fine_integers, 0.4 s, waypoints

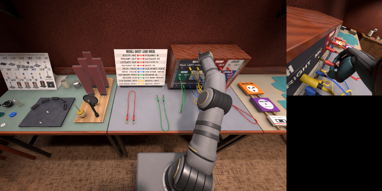R 661 -292 217, 45 -2 -89, -6 -100 -1, 2, tips 15 27 90, 16 47 92, 5 38 53. Base. Head 0 49. Camera 19 158 709, 66 0 -75, 0 -100 0
66101,-29167,21744,30482,-879,7220,240,1522,2749,9034,1589,4713,9183,548,3785,5282,0,0,0,-14,8515

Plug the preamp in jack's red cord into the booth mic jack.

66383,-29177,22062,29873,-889,9524,40,1603,3278,8815,1657,4255,8940,550,3764,5327,13,0,1,-11,8514
